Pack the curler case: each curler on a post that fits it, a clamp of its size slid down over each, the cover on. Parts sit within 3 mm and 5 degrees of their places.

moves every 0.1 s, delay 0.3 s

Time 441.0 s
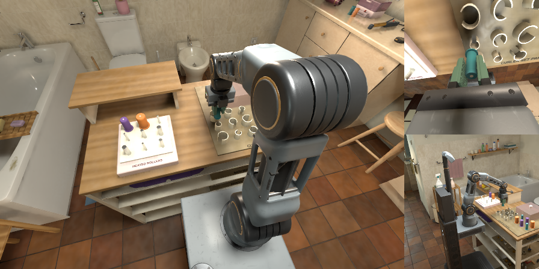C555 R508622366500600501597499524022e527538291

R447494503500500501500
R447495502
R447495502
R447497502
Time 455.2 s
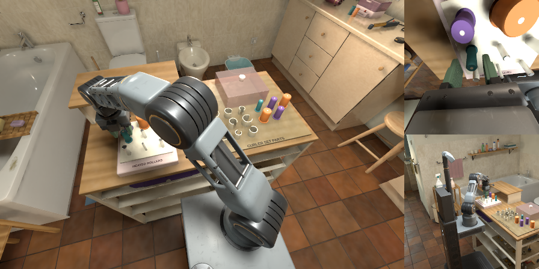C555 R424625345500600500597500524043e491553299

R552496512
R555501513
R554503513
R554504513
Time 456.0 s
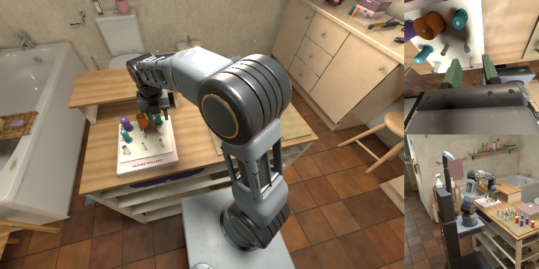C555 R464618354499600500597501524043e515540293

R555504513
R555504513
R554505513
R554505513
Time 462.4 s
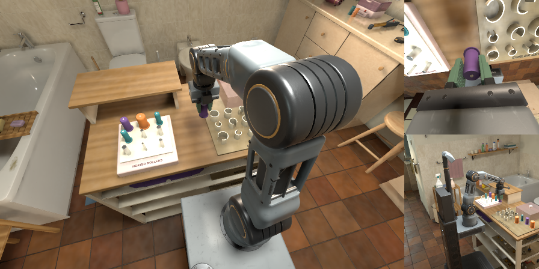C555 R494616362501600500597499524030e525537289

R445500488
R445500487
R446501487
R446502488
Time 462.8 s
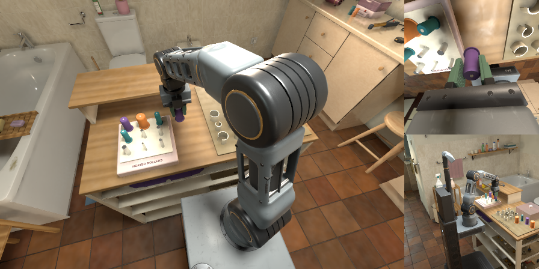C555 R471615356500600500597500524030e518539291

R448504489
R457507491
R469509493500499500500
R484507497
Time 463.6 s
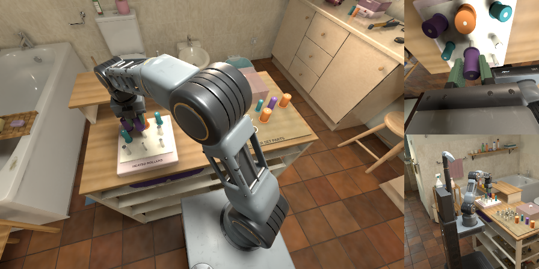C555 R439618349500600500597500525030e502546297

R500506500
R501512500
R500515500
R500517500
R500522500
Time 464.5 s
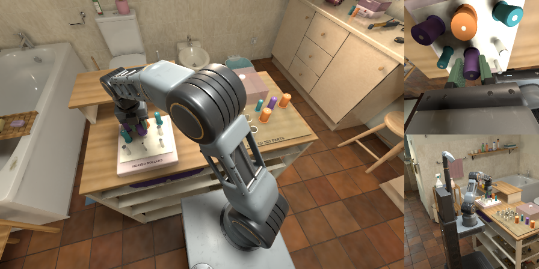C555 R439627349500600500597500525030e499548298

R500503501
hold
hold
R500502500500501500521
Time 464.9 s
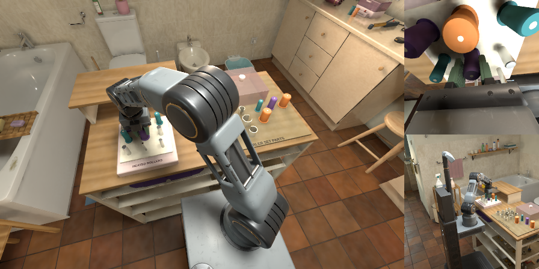C555 R439635349500600500597500525030e498549300

hold
hold
hold
hold
hold
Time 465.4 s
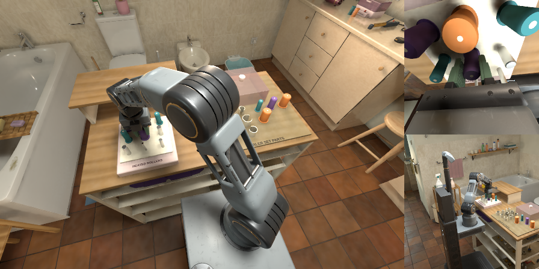C555 R439635349500600500597500524030e498549300

hold
hold
R500491500
R500476501
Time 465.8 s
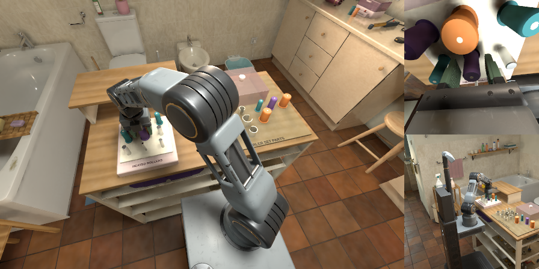C555 R439635349500600500597500524051e498549300

R503464501
R510459502
R522466505
R538482509
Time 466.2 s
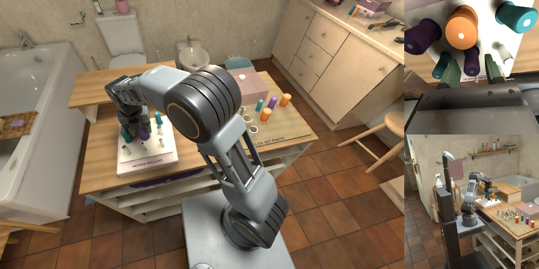C555 R439628349500600500597500524051e500547298

R549495512
R552501512
R552504511
R551505512
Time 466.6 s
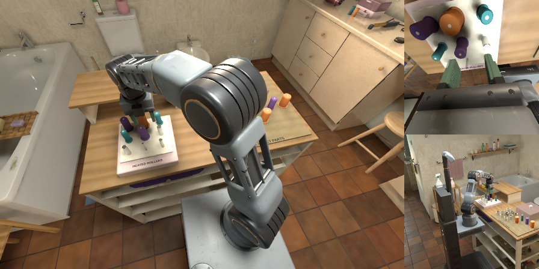C555 R452617352500600500597500524051e510542294

R551505512
R551505512
R552505512
R552505512
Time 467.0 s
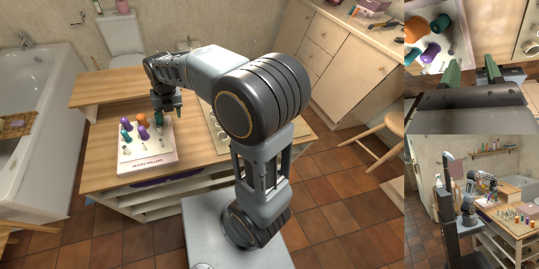C555 R474618357500600500597500524051e520538291

R552506512
R552506512
R551505512
R551505512
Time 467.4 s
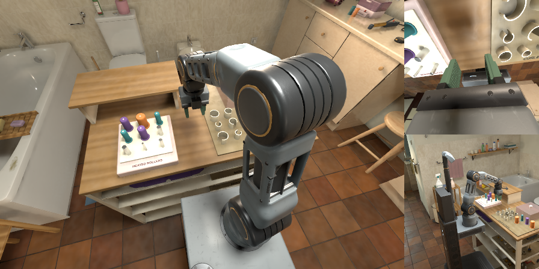C555 R494620361500600500597500524051e525537290

R552505512500500500500
R552505512
R552506512
R551506512
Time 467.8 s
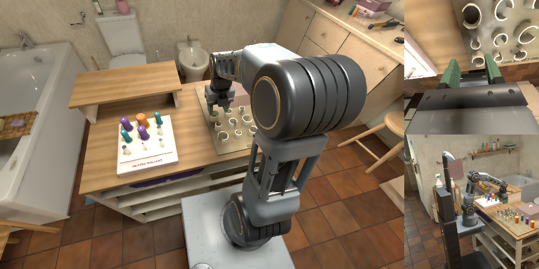C555 R517622366500600500597500524051e529537291

R552506513
R552506513
R551508513
R551510512
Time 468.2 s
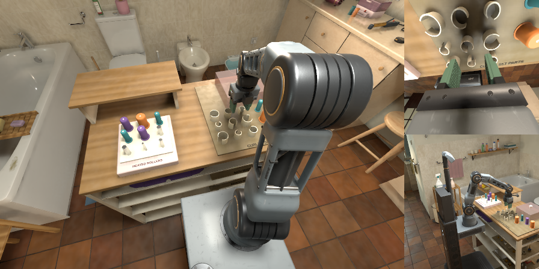C555 R542625372499600500597501524051e536539297

R544512510
R533514508
R520512505
R508506503
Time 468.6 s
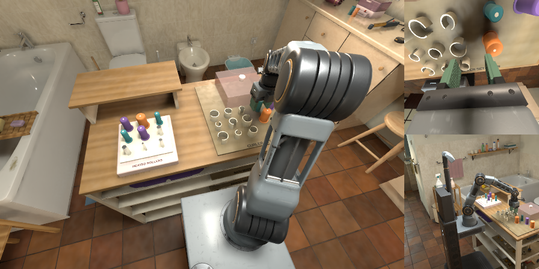C555 R564628377499600500597501524051e543543305

hold
R500500500
hold
R500506500
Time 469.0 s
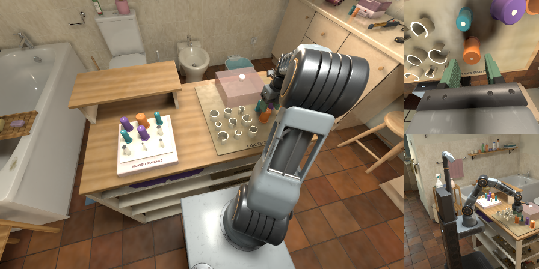C555 R571632379500600499597500524051e546545307

R499518501
R499525501500501500500
R500524500
R500517500
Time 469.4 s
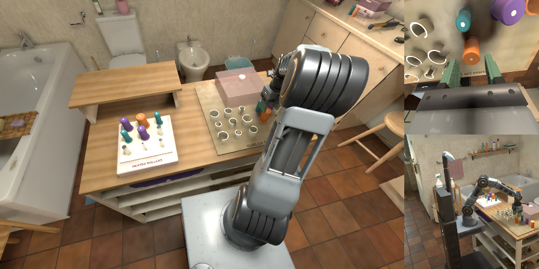C555 R571633379500600500597500524051e546545308

R500508500
hold
hold
hold
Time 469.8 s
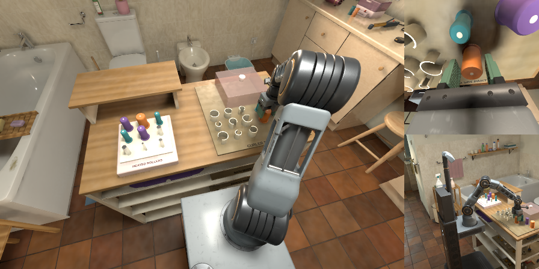C555 R571643379500600500597500523051e547548312

R500500500500500500460
R500500500500500500460
R500500500500500500460
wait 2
R500500500500500500460
R500500500500500500490
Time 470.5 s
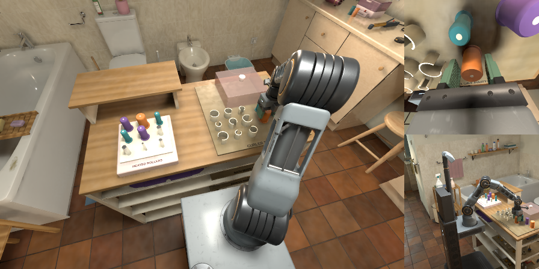C555 R571643379500600500597500523043e547548312

R500500500500500500490
R499497500500500500490
R495486499
R489473497
R476468494
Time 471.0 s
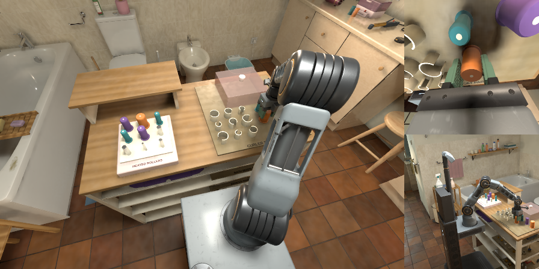C555 R571643379500600500597500523038e547548312

R464470492
R456476491
R453482490
R452487488
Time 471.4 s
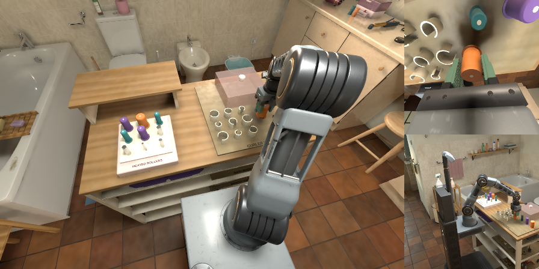C555 R561630377500600500597500523038e542543304

R450489488
R450492489
R450494489
R449495488
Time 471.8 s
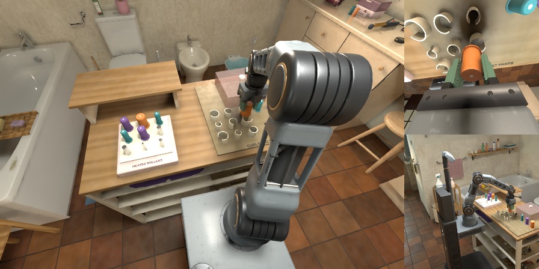C555 R543624373501600500597499523038e536539297

R449494488500499500500
R449495488
R450495489
R450495489
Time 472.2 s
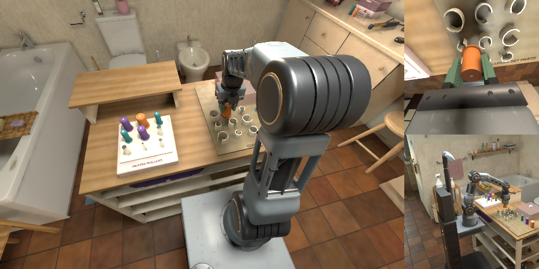C555 R521621368501600500597499524038e531537292

R449496489
R449496489
R449495489
R449495489
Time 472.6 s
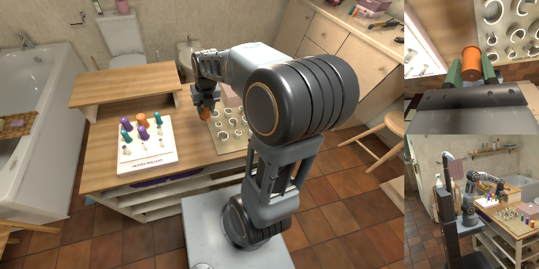C555 R499619363501600501597499524038e526537289

R449497488
R449498489
R451500489
R460504491
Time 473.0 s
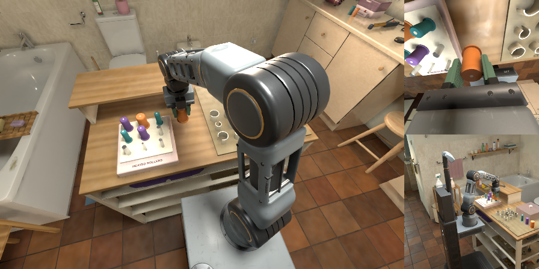C555 R474617357501600500597499524038e519539291

R471506494
R485505498
hold
R500500500
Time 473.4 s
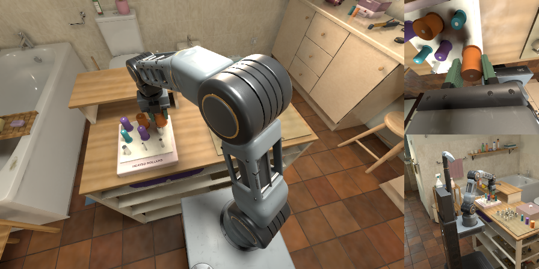C555 R458617353501600500597499524038e512541294

hold
hold
hold
R500506500
R500512499
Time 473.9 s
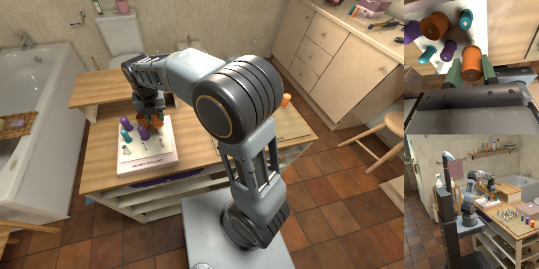C555 R455618353500600500597500524038e510542294

R500516499
R501517500
R501522500
R500525500
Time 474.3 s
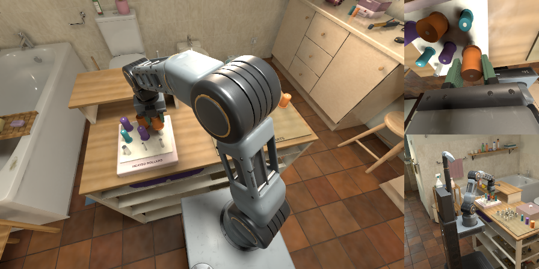C555 R455623353500600500597500524038e509542295

R500523500
R500517500
R500509500
hold
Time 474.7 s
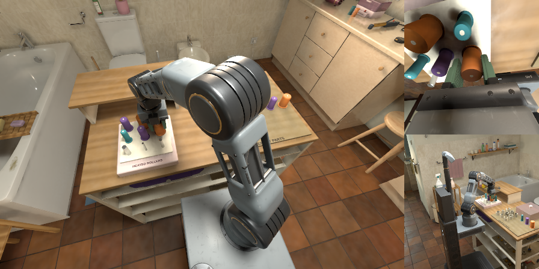C555 R455633353500600500597500524038e507544298

hold
R500501500500500500513
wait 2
R500501500
hold
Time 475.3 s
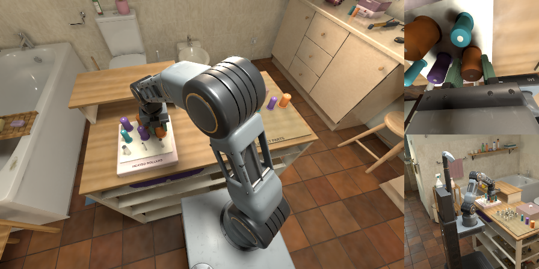C555 R455635353500600500597500524038e506545299

hold
R500491500
R500475500
R504463502
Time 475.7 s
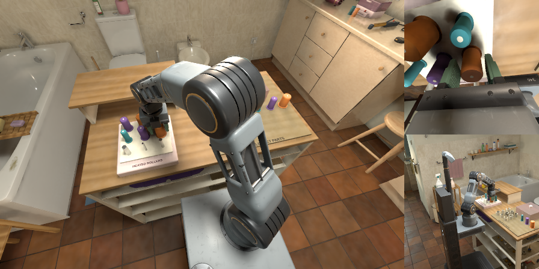C555 R455635353500600500597500524051e506545299

R511458504
R524467509
R540483514
R550496517
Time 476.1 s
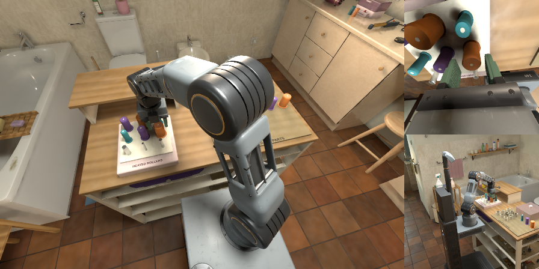C555 R456623353500600501597500524051e511542295

R552502518
R551504518
R551505519
R552505518
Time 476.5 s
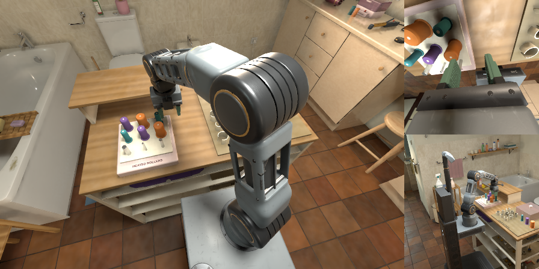C555 R471617358500600500597500524051e517539293

R552505518
R552505518
R552505519
R552505519
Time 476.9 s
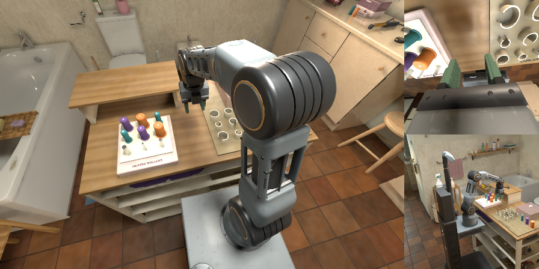C555 R497619367499600500597500524051e525538293

R552505518
R552505519
R552505519
R552505519
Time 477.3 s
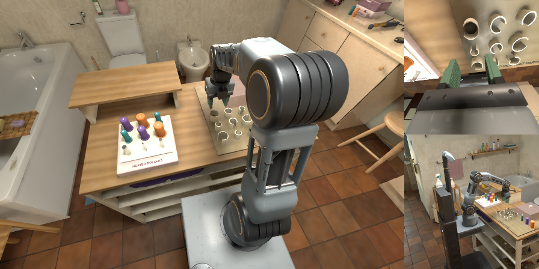C555 R517620374500600500597500524051e529539297

R552505519
R551505519
R552505519
R552506519
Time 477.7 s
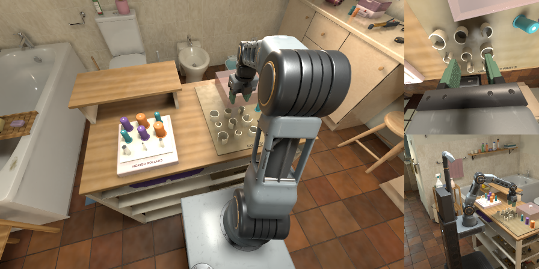C555 R542622383500600500597500524051e537543305

R552506519
R552506519
R552506518
R551508518
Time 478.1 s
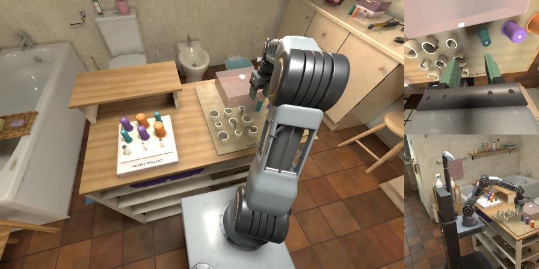C555 R562624390500600500597500524051e543547312

R551510519
R545512517
R533514512
R519512507
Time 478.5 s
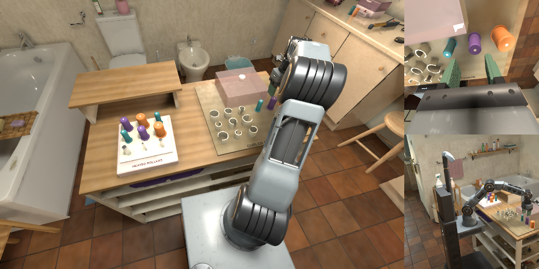C555 R588627398500600500597500524051e557561324

R508506504
hold
hold
hold
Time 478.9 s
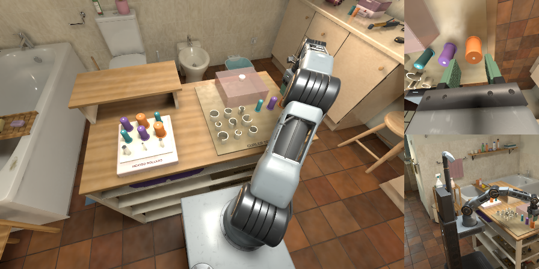C555 R600632403500600500597500524051e562569329

R500512499
R500524498
R500526499500501501500
R500521499
